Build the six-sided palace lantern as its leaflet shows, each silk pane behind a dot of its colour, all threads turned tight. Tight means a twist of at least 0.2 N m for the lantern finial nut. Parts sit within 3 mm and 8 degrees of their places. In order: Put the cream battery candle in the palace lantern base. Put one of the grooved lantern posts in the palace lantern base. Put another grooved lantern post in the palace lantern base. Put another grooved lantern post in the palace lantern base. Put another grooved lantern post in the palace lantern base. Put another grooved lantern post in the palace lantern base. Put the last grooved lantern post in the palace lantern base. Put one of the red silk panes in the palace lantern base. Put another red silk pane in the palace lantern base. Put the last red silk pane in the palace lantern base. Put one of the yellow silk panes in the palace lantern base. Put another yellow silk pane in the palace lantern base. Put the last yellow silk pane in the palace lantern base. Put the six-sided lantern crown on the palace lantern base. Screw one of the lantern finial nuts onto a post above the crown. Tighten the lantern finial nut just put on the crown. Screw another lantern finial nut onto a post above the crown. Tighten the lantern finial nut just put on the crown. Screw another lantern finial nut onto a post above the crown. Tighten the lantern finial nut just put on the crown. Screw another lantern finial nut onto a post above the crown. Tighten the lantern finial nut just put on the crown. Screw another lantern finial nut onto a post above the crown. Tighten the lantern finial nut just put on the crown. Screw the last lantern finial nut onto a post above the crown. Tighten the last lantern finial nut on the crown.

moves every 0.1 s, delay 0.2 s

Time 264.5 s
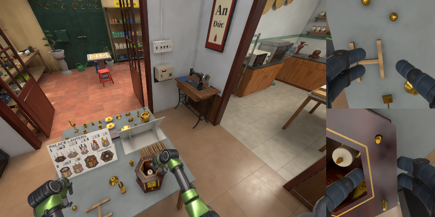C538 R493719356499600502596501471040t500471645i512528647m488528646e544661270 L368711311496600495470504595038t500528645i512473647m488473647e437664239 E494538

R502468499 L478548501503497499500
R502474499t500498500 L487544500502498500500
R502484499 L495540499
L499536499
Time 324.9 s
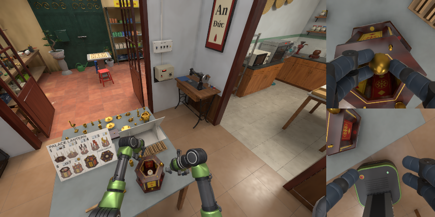C539 R520687337500599517600500502053t500464645i512535646m488534646e553664249 L462705374500600498556501583017t500518645i512484647m488485646e447655274 E494538

hold
hold
hold
hold
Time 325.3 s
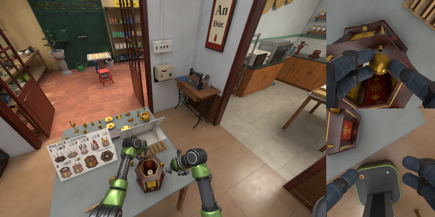C538 R520687337500599517600500502053t500464645i512535646m488534646e553664249 L464709376500600500557500582017t500518645i512484647m488485646e448654275 E494538

L498501500
L497502501
L496503502
L496503502500500499500
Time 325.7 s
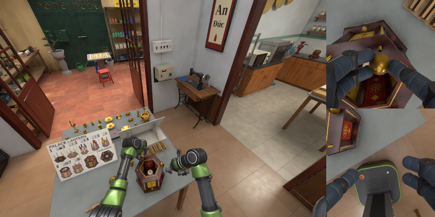C539 R520687337500599517600500502053t500464645i512535646m488534646e553664249 L463710376500600500557500582017t500518645i512484647m488485646e447654275 E494538

L497504501
L498505500
L499505499
L500505498
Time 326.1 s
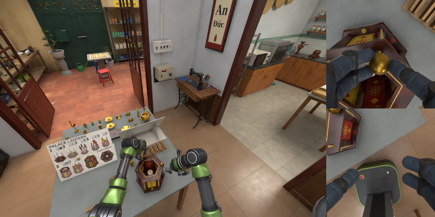C539 R520687337500599517600500502053t500464645i512535646m488534646e553664249 L463711377500600500557500582017t500518645i512484647m488485646e447654276 E494538

L500505498
L500506498
L500506499
L500505499
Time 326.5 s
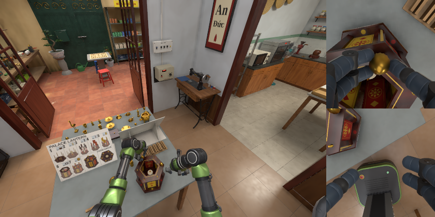C539 R520687337500599517600500502053t500464645i512535646m488534646e553664249 L462713377500600500557500582017t500518645i512484647m488485646e447654276 E494538

L500503499
hold
hold
L500500500498511502500
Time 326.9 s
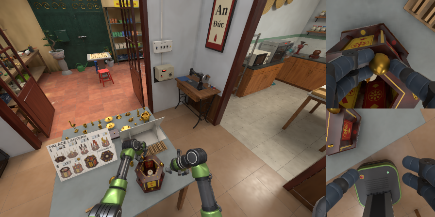C538 R520687337500599517600500502053t500464645i512535646m488534646e553664249 L462715377500600500557500582017t500518645i512484646m488485646e447654276 E494538

L500500500497525503500
L501501499495543506500
L501501499495557508500
L501500498496565509500
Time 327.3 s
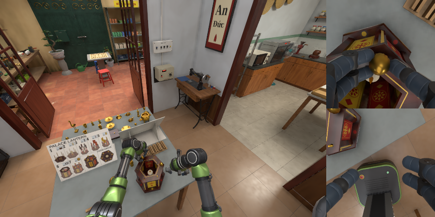C538 R520687337500599517600500502053t500464645i512535646m488534646e553664249 L462715377498600498566502575017t500518645i512484646m488485646e447652279 E494538

L501500498497569510500
L500500497499569509500
L499500497500569508500
L498500497500569505500
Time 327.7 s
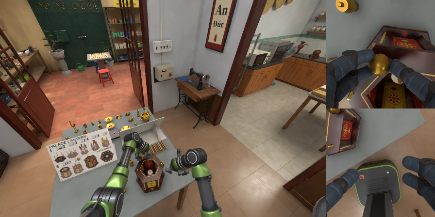C539 R520687337500599517600500502053t500464645i512535646m488534646e553664249 L462716376484599501599516502017t500518645i512484646m488485646e448644291 E494538

L498499497500570502500
L497499498500570501500
L496499498500569500500
L496499499500569500500
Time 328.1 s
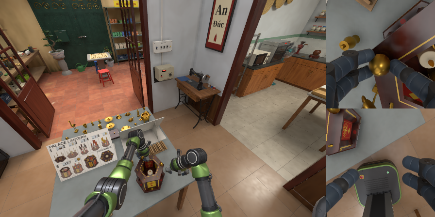C538 R520687337500599517600500502053t500464645i512535646m488534646e553664249 L462716376484598514574521436017t500518645i512484646m488485646e450640295 E494538

L496499499499569501500
L496499500500569501500
L497499501500569501500
L497499501500569501500
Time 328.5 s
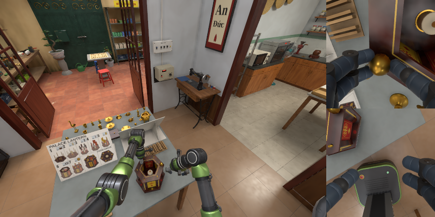C538 R520687337500599517600500502053t500464645i512535646m488534646e553664249 L462716376500598521503521402017t500518645i512484646m488485646e451638298 E494538

L497499501501569501500
L498499502501570501500
L498499502501569501500
L499499502501569501500
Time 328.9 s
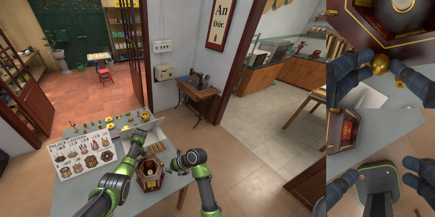C538 R520687337500599517600500502053t500464645i512535646m488534646e553664249 L461716376516598514430521432017t500518645i512484646m488485646e453638297 E494538

L499499502501569500500
L500499502501569500500
L500499501501569500500
L501499501501569500500
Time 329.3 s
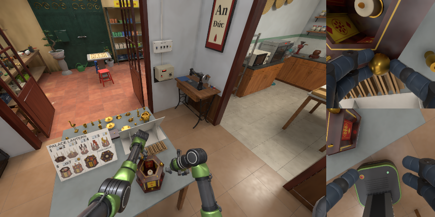C538 R520687337500599517600500502053t500464645i512535646m488534646e553664249 L461716377521598498402521506017t500518645i512484647m488485646e453642293 E494538

L501499500501569500500
L501499500501568500500
L501499499501564499500
L501499499501545499500
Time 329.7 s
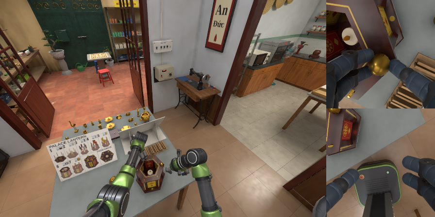C539 R520687337500599517600500502053t500464645i512535646m488534646e553664249 L462716377513598482440522577017t500518645i512483647m488484646e453645288 E494538

L500499499501524500500
L499499499501508500500
L499499499
hold
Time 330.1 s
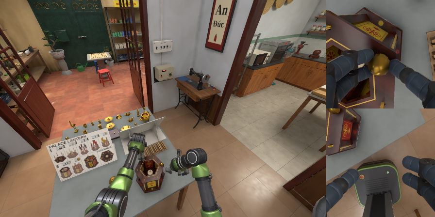C539 R520687337500599517600500502053t500464645i512535646m488534646e553664249 L462716377501598479493521598017t500518645i512483647m488484646e451647286 E494538

Lt500495499i500506498m500505499
L499498499499498500500t500498499i500502499m500502499
L499497499499494500500t500501500i500499500m500499500
L498497499499485500500t500502500i500498500m500498500
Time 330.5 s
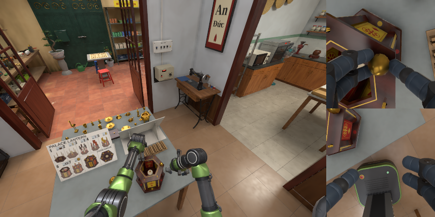C539 R520687337500599517600500502053t500464645i512535646m488534646e553664249 L462716377501598480495520598017t500518645i512483647m488483646e451647286 E494538

L498497498499473500500t500503500i500497500m500497500
L498498498499456500500t500504500i500496500m500496500
L498499497500441500500
L498499497500432501500i500497500
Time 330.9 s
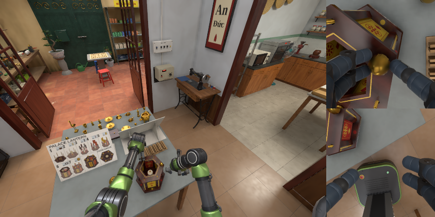C539 R520687337500599517600500502053t500464645i512535646m488534646e553664249 L461715377506598479474522594023t500520645i512480647m488480647e451647287 E494538

L498500497500429501500t500502500
L498499497500428501500m500499500
L498499497500427501500
L499499497499427501500
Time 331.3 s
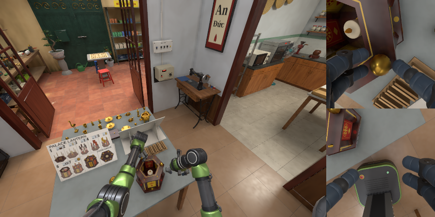C539 R520687337500599517600500502053t500464645i512535646m488534646e553664249 L461715377519598489414522546029t500524645i512477647m488478647e453645289 E494538

L500499497499428501500
L501499497499428501500
L501499497499428501500
L501499497499428501500
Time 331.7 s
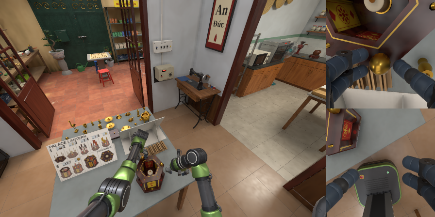C539 R520687337500599517600500502053t500464645i512535646m488534646e553664249 L461715376520598508409522463030t500524645i512477647m488477647e453641294 E494538

L501499497499428500500
L502499497499428500500
L502499498499428500500
L502498499499427500500
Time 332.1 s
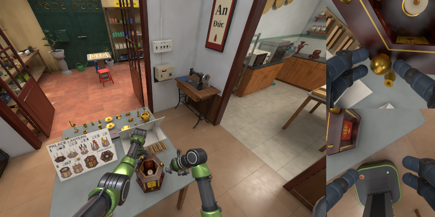C539 R520687337500599517600500502053t500464645i512535646m488534646e553664249 L462715376507598520470521407030t500524645i512477647m488477647e453638297 E494538

L501499500499427500500
L501499500500427500500
L501499500500428500500
L501499500500428500500
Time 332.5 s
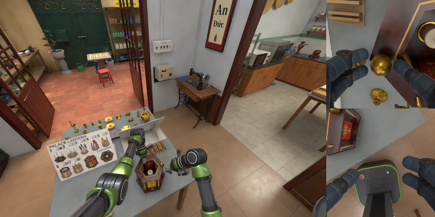C539 R520687337500599517600500502053t500464645i512535646m488534646e553664249 L462715376489598517552521417030t500524645i512477647m488477647e451638297 E494538

L500499501500428500500
L500499500500427500500
L499499501500427500500
L499499500501428500500
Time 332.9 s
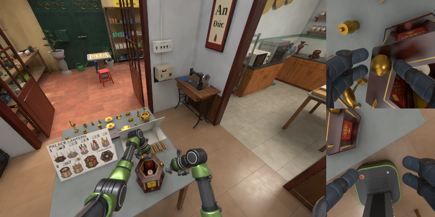C539 R520687337500599517600500502053t500464645i512535646m488534646e553664249 L462715377478598499598522497030t500524645i512477647m488477647e449642293 E494538

L498499501501428500500
L498500500501428500500
L498499500501432500500
L500499500501452500500
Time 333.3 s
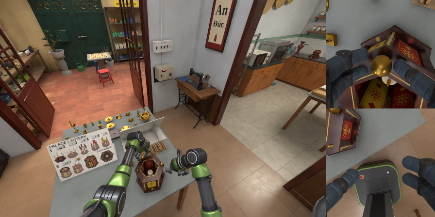C539 R520687337500599517600500502053t500464645i512535646m488534646e553664249 L461715377486598483564522573030t500524645i512477647m488477647e450646288 E494538

hold
hold
hold
hold
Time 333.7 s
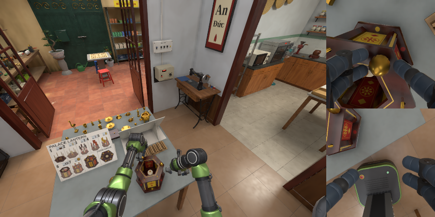C539 R520687337500599517600500502053t500464645i512535646m488534646e553664249 L462715377495598479529521593030t500524645i512477647m488477647e450647287 E494538

hold
hold
L499499498
L499499497
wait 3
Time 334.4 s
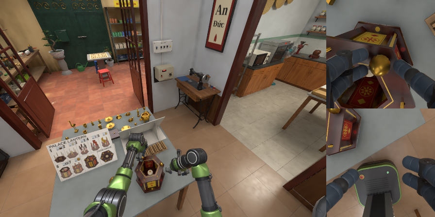C539 R520687337500599517600500502053t500464645i512535646m488534646e553664249 L462715377494598479529521593030t500524645i512477647m488477647e450647286 E494538

L500500500500501500500t500496500i500505500m500505500
L501500500501504501500i500506500
L501499500501509501500t500496500i500506500m500506500
L502499499501515500500t500496500i500506500m500506500
L501499499500526500500t500496501i500506500m500501500
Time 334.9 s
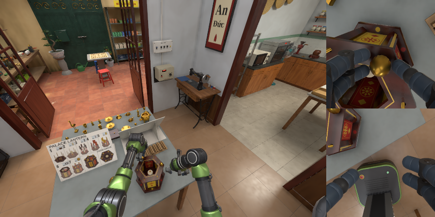C539 R520687337500599517600500502053t500464645i512535646m488534646e553664249 L462715377494598480530521593024t500522645i512480647m488480647e450647287 E494538

L501499498500537500500t500501500i500506499
L501499498500551500500t500496498i500504498m500505498
L502499497500561499500t500490496i500506497m500510497
L502499497500567499500t500488496m500510497
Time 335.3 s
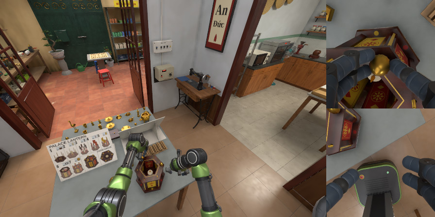C538 R520687337500599517600500502053t500464645i512535646m488534646e553664249 L462715377486598483560521577019t500520646i512486647m488482647e450646287 E494538

L502499496500570499500t500487496i500506498m500510497
L501499496500570500500t500486495m500511496
L500499496500570500500i500507497
L499499495499570500500m500512496
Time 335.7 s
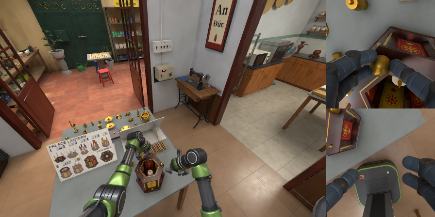C539 R520687337500599517600500502053t500464645i512535646m488534646e553664249 L462715377479598496595521521017t500519645i512487646m488483647e449645289 E494538

L498499495499570500500
L497499496499570500500
L497499496499570500500
L497498497499570500500
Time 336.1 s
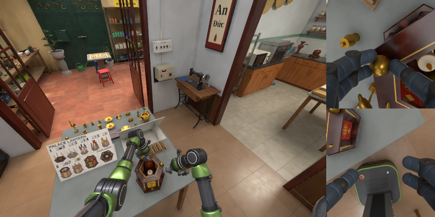C539 R520687337500599517600500502053t500464645i512535646m488534646e553664249 L462715376483598513579522442016t500518645i512487646m488483647e450641294 E494538

L496498497500570501500
L496499498500570501500
L495499499500570501500
L495499500500570501500
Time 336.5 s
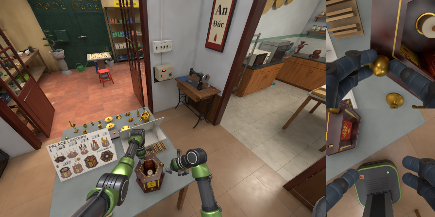C539 R520687337500599517600500502053t500464645i512535646m488534646e553664249 L462715376499598521509521403016t500518645i512487646m488484647e451638297 E494538

L495499500500570501500
L496499501501570501500
L496498502501570500500
L497498503501571500500
